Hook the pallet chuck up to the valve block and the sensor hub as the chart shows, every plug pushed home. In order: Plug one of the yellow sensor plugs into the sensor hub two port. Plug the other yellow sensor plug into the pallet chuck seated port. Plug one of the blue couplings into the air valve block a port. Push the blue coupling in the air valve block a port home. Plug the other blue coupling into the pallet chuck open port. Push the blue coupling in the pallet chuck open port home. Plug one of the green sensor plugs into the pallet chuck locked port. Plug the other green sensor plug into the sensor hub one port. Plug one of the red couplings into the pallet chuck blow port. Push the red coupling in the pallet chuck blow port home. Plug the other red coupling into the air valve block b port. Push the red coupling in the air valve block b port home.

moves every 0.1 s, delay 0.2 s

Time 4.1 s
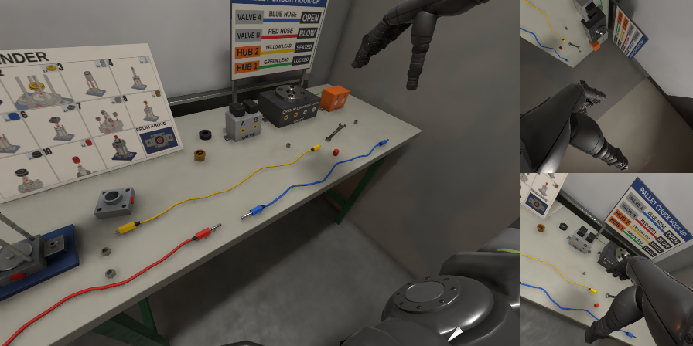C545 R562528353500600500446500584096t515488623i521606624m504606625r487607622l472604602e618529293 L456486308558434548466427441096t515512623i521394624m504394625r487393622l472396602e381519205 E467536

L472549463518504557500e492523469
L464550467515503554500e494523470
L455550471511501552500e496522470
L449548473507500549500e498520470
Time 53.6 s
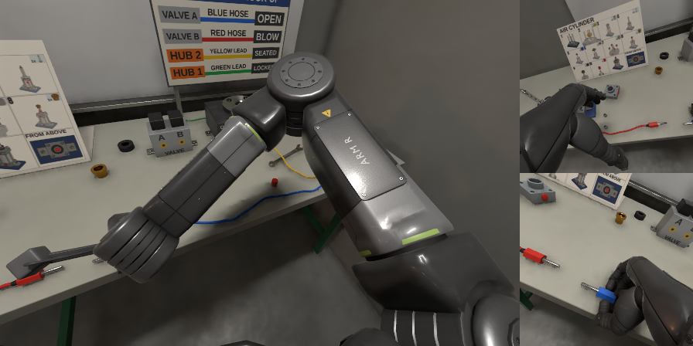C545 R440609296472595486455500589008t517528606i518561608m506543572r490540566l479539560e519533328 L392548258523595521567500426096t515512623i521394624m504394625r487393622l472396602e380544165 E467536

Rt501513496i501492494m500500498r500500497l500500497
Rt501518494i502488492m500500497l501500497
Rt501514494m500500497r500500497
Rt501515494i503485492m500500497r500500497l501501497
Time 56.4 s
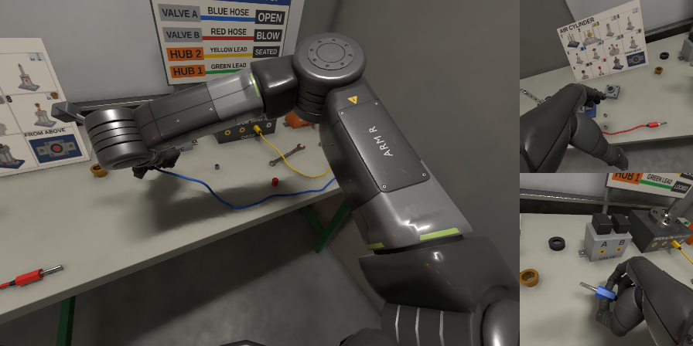C545 R442592340466594509527501596004t518533607i519558607m506545562r490543556l478542551e526526328 L392547257523595521567500426096t515512623i521394624m504394625r487393622l472396602e380544164 E467536

R508501509499521499500
R508502509499521499500i503486493
R508502509500521499500
R507502509500521499500
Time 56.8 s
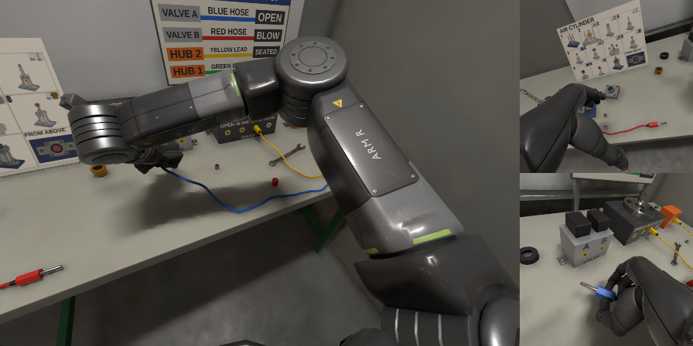C545 R445592345471594517554501584004t518533607i518558607m506545562r490543556l478542551e520528326 L392547257523595521567500426096t515512623i521394624m504394625r487393622l472396602e380544164 E467536

R507503509500522499500
R506504509499521499500
R505506509499519499500
R504511513500517499500
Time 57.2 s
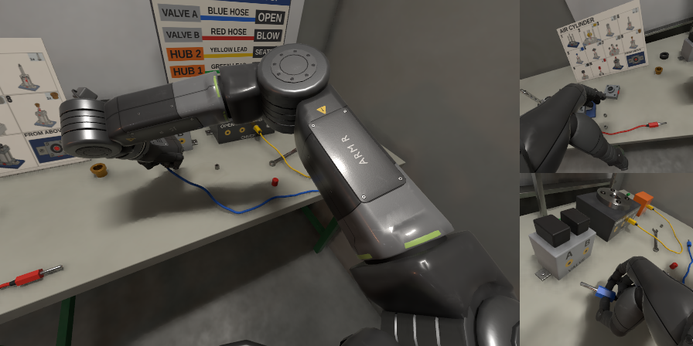C545 R448594348478595524575501566003t518533606i518558607m506545562r490543556l478542551e515530324 L392547257523595521567500426096t515512623i521394624m504394625r487393622l472396602e380544164 E467536

R504517515500514500500
R503514512500509500500
hold
R501499501501501500500
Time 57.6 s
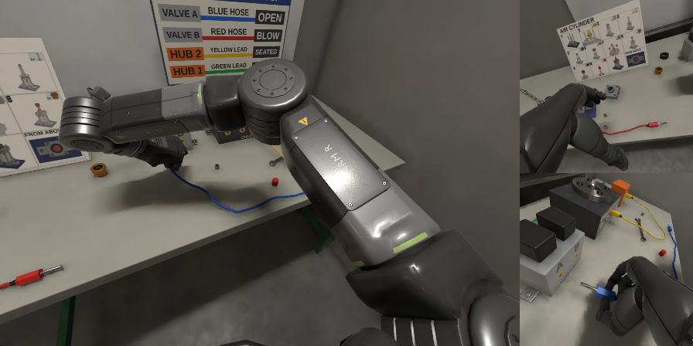C545 R449598353485595527589500547003t518533606i518558607m506545562r490543556l478542551e509536323 L392547257523595521567500426096t515512623i521394624m504394625r487393622l472396602e380544165 E467536

R502498500
hold
R498499504t501517488i504483490
R491499512499501500500i504482490
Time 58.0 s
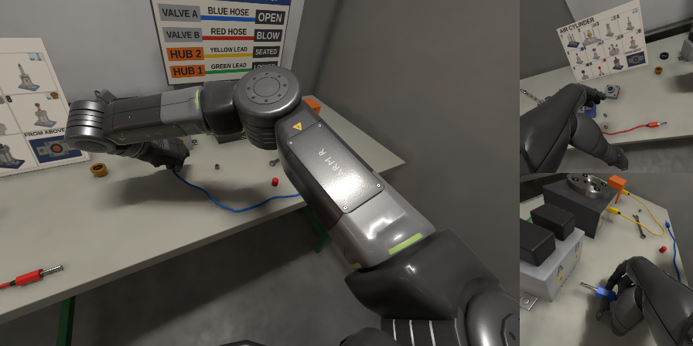C545 R449600355487595528590500543003t518533606i518558607m506545562r490543556l478542551e508537323 L393547257523595521567500426096t515512623i521394624m504394625r487393622l472396602e380544164 E467536

R487500518498502500500
R488500517
R492499513499501500500
R495498511
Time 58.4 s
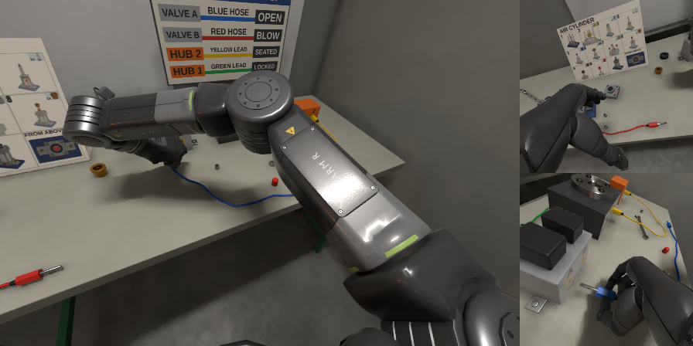C545 R446600359487595527591500542003t517534606i518558608m506545562r490543556l478542551e505539321 L392547257523595521567500426096t515512623i521394624m504394625r487393622l472396602e380544164 E467536

R496498510
R497499511
R497499509e492509495
Re495509498
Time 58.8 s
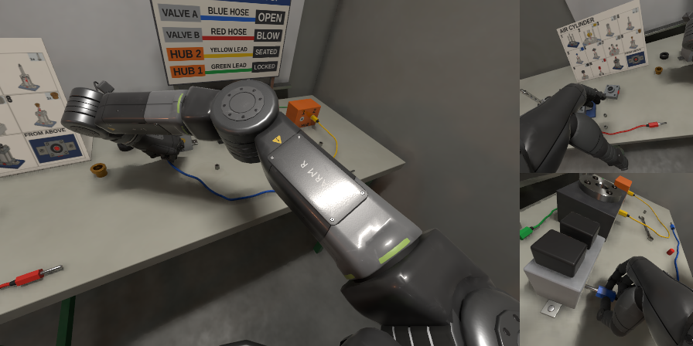C545 R444600363488596526591501541003t517534606i518558608m506545562r490543556l478542551e500542318 L393547257523595521567500426096t515512623i521394624m504394625r487393622l472396602e380544164 E467536

hold
R501499503
hold
Rt502514492i503485492
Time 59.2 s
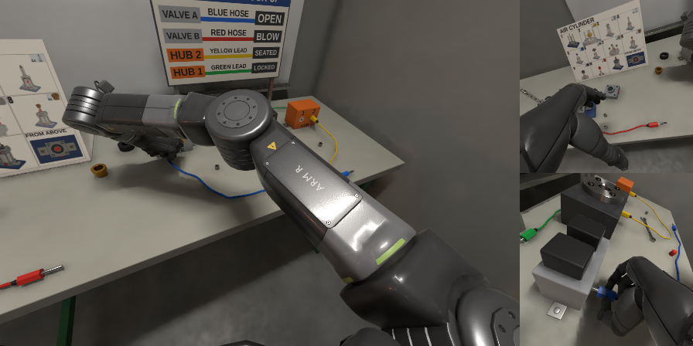C545 R442600365488596526591501541003t516534606i518558608m506545562r490543556l478542551e499544318 L392548258523595521567500426096t515512623i521394624m504394625r487393622l472396602e380544165 E467536

R501499502t501505497i501493498
R501499501t500499500i500499500
Ri500501500
R502499499t500498499i500501499
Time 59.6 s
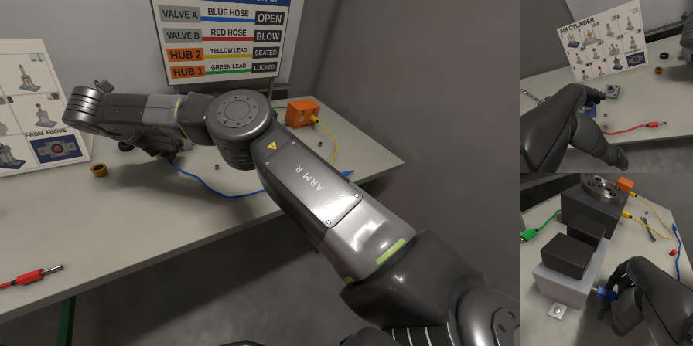C545 R442600366487596526591501541003t516534606i518559608m506545562r490543556l478542551e499544318 L392548258523595521567500426096t515512623i521394624m504394625r487393622l472396602e380544165 E467536

R504499496t501498499i500501499
R506499492501499500500t501495501i500505499m500500501r500500501l500500501
R508499485501498500500t501493500i499507499m500499505r500500503l500500503
R510499480502497501500t500496500i499505500m500498507r500499503l500499503
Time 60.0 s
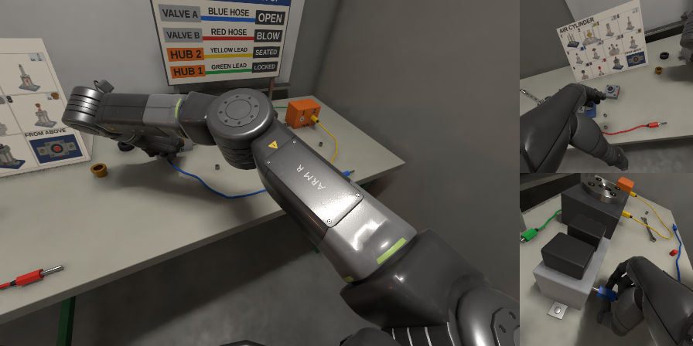C545 R443600365487596527591501541007t516531606i518561608m506545562r490543556l478542551e500544318 L392548257523595521567500426096t515512623i521394624m504394625r487393622l472396602e380544165 E467536

R509498485501498501500t501500500i500501500m500498508r500498506l501498505
R505499493m500500506l501498504
Rm500501504r500500504l500500503
Rr500500502l500500502
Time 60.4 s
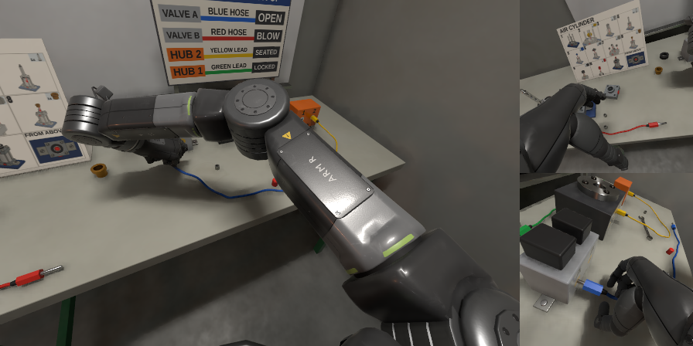C545 R446600359486595528590500544014t517526606i517567608m506543570r490541560l478540555e505541322 L392548257523595521567500426096t515512623i521394624m504394625r487393622l472396602e380544164 E467536

Rm500500501r500500502l500500502
Rt500504500i500495500m500500501r500499502
R501498500t500505500
R501498501i500495500r500500501
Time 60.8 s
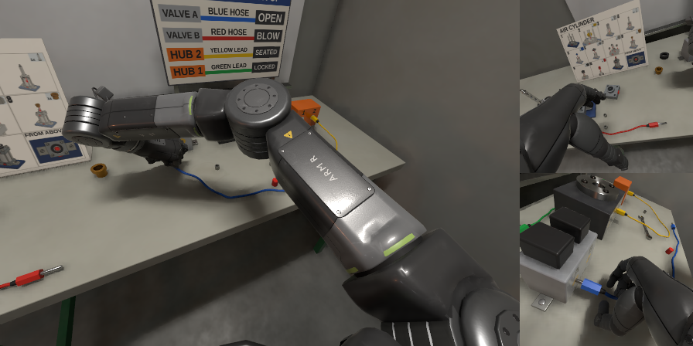C545 R446600359486595528590500544013t517527606i518566608m506544574r490541565l478539559e505541321 L392548257523595521567500426096t515512623i521394624m504394625r487393622l472396602e380544164 E467536

Ri501495500
R500499501t500501500i501495500
R500499501t500502500i501495500
R500499502t500503500i500495500
